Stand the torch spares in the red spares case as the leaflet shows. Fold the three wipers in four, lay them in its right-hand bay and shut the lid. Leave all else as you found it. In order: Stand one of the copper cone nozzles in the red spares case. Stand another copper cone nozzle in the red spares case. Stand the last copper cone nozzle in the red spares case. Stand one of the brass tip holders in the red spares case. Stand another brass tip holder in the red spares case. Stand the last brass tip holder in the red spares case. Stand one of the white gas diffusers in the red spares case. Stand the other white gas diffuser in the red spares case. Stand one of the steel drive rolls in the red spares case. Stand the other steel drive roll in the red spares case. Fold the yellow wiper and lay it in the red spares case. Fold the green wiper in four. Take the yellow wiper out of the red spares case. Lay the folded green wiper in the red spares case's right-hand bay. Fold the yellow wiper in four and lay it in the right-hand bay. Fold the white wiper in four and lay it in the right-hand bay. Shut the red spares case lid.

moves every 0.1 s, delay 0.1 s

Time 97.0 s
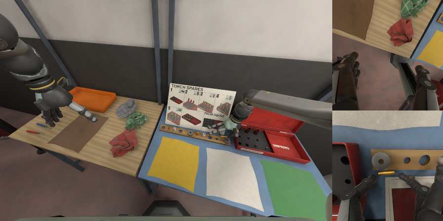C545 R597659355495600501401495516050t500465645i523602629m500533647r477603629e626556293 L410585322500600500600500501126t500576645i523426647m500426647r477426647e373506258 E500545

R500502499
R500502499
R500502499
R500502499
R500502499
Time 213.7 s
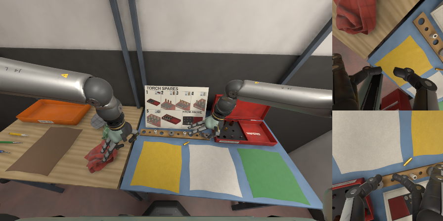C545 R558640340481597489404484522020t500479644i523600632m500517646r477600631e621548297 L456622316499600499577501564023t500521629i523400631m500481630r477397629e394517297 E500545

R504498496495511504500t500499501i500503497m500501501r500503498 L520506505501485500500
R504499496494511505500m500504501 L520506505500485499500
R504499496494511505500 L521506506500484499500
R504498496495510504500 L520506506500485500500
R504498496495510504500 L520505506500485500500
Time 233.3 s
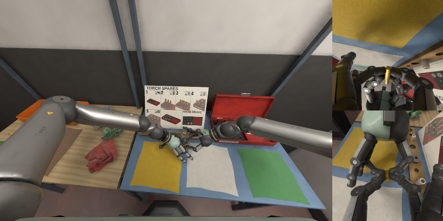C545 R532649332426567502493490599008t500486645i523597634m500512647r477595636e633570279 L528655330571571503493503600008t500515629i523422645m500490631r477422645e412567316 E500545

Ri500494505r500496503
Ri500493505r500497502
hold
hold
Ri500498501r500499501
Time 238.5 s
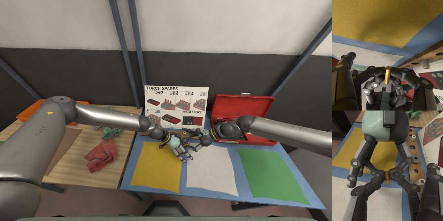C545 R532649332426567502493490599008t500486645i523591639m500511647r477590639e633570279 L528655330571571503493503600008t500515629i523422645m500490631r477422645e412567316 E500545

Rr500497502
Ri500495503r500496503
Ri500496502r500495503
Ri500496502r500498501
Rr500501499
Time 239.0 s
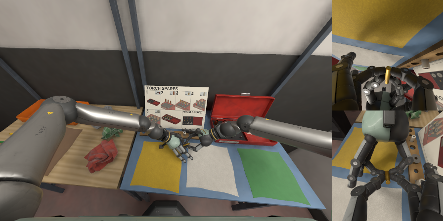C545 R532649332426567502493490599008t500486645i523584643m500511647r477585642e633570279 L528655330571571503493503600008t500515629i523422645m500490631r477422645e412567316 E500545

Ri500496502r500499500
hold
Ri500497501r500496502 Lt500497499m500505498
Ri500498501r500496502 Lt500499500m500501500
Lt500501500m500499500
Ri500498501r500496502
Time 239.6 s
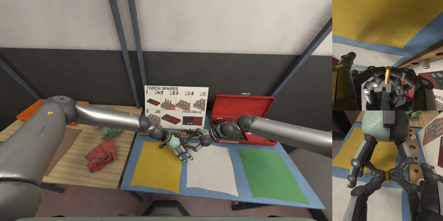C545 R532649332426567502493490599008t500486645i523580644m500511647r477582643e633570279 L528655330571571503493503600009t500515630i523422645m500489632r477422645e412567316 E500545

Lt500501499m500499499
Lt500501499
Lt500504499m500496499
Lt500508500i500490495m500491500r500490495
Lt500508501i500486492m500491500r500486492
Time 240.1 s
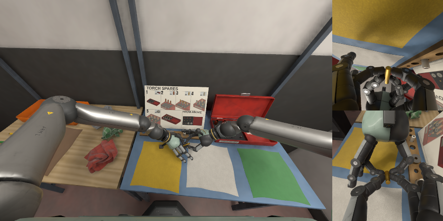C545 R532649332426567502493490599008t500486645i523578645m500511647r477580645e633570279 L528655330571571503493503600014t500518629i523422645m500486631r477422645e412567316 E500545

Lt500505500i500483490r500486492
Li500484490r500489492
Li500488492r500490492
Li500493494r500492494
Li500497497r500493494
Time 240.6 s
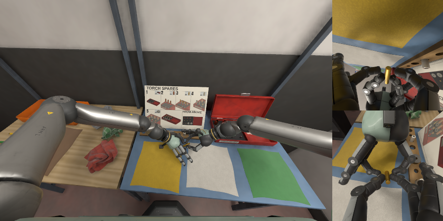C545 R532649332426567502493490599008t500486645i523578645m500511647r477580645e633570279 L528655330571571503493503600028t500524628i523399631m500478631r477403634e412567316 E500545

Li500498498
Li500498498
Lr500498499
Li500496496
Li500496496
Li500496496
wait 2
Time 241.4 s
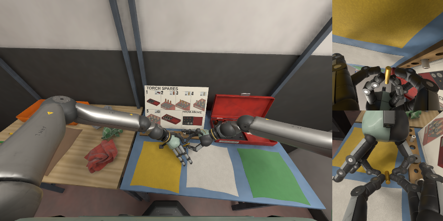C545 R532649332426567502493490599008t500486645i523578645m500511647r477580645e633570279 L528655330571571503493503600028t500524629i523402633m500478631r477397629e412567316 E500545

R501497499 L497499499
R504496499 L493498499i500496496
R506495500 L490498498
R507495500 L488497498
R506496499500499499500 L487496498
R504497499501498498500 L486495498i500496496
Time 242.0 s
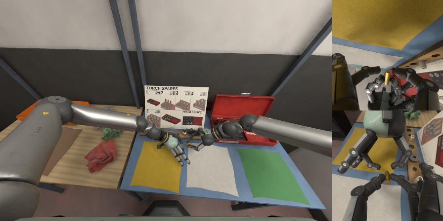C545 R535647332426567502493490599008t500486645i523578645m500511647r477580645e635569277 L523654330571571503493503600028t500524629i523402633m500478631r477397629e407566314 E500545

R502498499501497497500 L488495498500501502500
R502498499501497496500 L489495498500503503500
R503499499501497496500 L489493497500504504500
R503499499502497495500 L487491497501504505500i500496496
R504499498502496495500 L485490497501504505500
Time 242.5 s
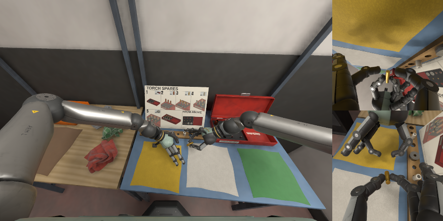C545 R537647332430572499487489599008t500486645i523578645m500511647r477580645e634567279 L517651329567574500497503600028t500524629i523402633m500478631r477397629e404560313 E500545

R505498498501496495500 L483489496501505505500e497481500
R506498499501496494500 L481488496501505506500e496479499
R506499499502495494500 L481487496501505506500i500496496e496479498
R507498499502495494500 L480487495501506506500
R507499498502495494500 L479487495501506507500
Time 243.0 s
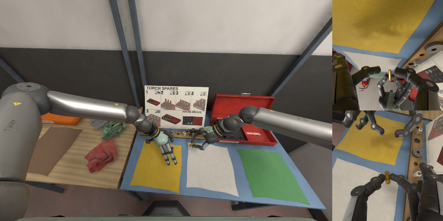C545 R541647332438579496478487597008t500486645i523578645m500511647r477580645e633564281 L508646327559581496506501600028t500524629i523403634m500478631r477397629e401549312 E500545

R506499498502495494500 L479486495501506507500
R506498499502495493500 L480486496501506507500i500496497
R507498498502495493500 L480487495501506507500
R507498498502495494500 L479487495501506506500
R507499499502495494500e496493507 L478487495501507506500i500496496
